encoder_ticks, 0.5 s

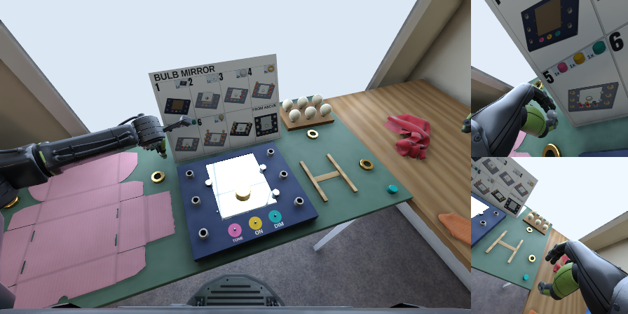R joints 4 71 41 108 84 -101 -3, 361 -482 304, -1 1 -100, 98 20 -1, 45, tips 15 17 124, 24 77 125, 7 77 125, -10 40 66, -22 39 60. L joints 70 46 -87 100 36 -80 93, 541 254 43, 0 0 -100, -85 -53 0, 15, tips 15 -31 124, 23 -60 125, 6 -62 125, -10 -41 58, -22 -41 53. Torso joints 396. Base. Head 0 52. Camera 98 -1 578, 62 0 -79, 0 -100 0
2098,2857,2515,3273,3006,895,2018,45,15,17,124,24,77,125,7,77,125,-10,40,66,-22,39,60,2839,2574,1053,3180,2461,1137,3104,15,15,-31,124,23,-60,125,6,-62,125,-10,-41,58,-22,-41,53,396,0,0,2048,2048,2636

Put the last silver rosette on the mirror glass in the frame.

2098,2858,2515,3273,3007,894,2019,45,15,17,124,24,77,125,7,77,125,-10,40,66,-21,39,60,2953,2625,1116,3298,2585,1060,2980,1,15,-43,121,23,-56,124,6,-56,123,-10,-42,56,-22,-42,51,395,0,0,2048,2048,2636
